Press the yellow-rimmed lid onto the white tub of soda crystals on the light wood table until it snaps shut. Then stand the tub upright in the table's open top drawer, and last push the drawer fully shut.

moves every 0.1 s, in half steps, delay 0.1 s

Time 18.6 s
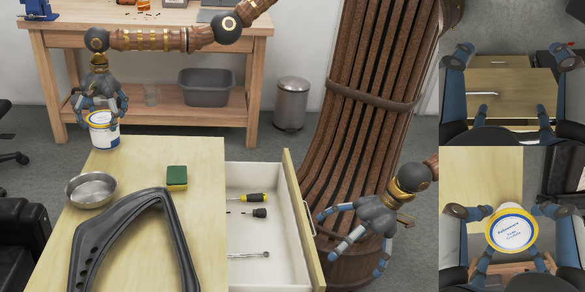C533 R402671547491600497430496572121t500431679i568500678m499572679r428500679e509594573 L602716449458591500564530429195t500610679i610500679m500390679r390500679e725611476

R506514503497472524500m501503500r497500500
R506516503495472523500m501499500
R504518504497472521500i501500501r501500500
R504518504498474523500
R504518504497476521500m500499500
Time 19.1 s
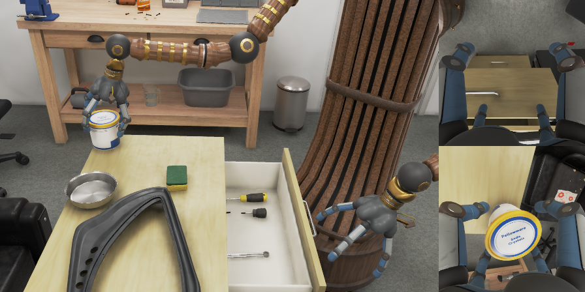C533 R403676548471595490416480551133t500424679i576500679m500577679r424500679e524611573 L602716449458591500564530429195t500610679i610500679m500390679r390500679e724611476

R503516503497480516500
R502512504498486511500
hold
R501502501
R501500501500500500500
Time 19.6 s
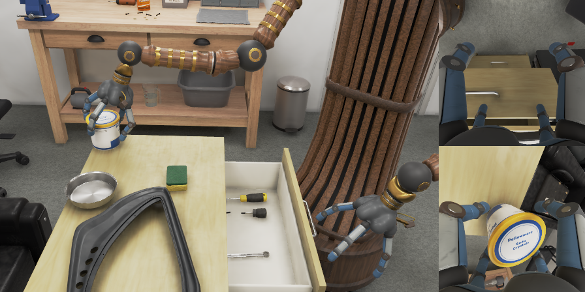C533 R403679548463591484413471540132t500424679i576500679m500576679r424500679e532619577 L602716449458591500564530429195t500610679i610500679m500390679r390500679e724611476

R501500501
hold
hold
hold
R500496503
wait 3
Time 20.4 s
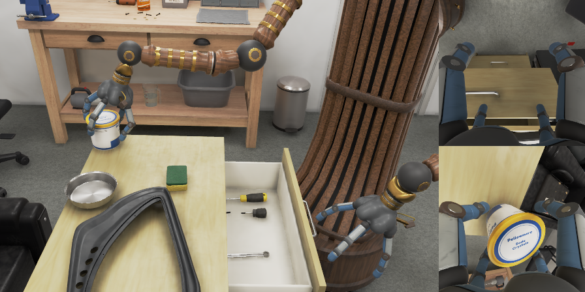C533 R403679548463591484413471540132t500424679i576500679m500576679r424500679e532619577 L602716449458591500564530429195t500610679i610500679m500390679r390500679e724611476

Rt500505500i495500500m500495500r505500500
hold
Rt500505500m500495500r505500500
Rt500505500i495500500m500495500r505500500
Rt500505500i495500500m500495500r505500500
Rt500505500i495500500m500495500r505500500
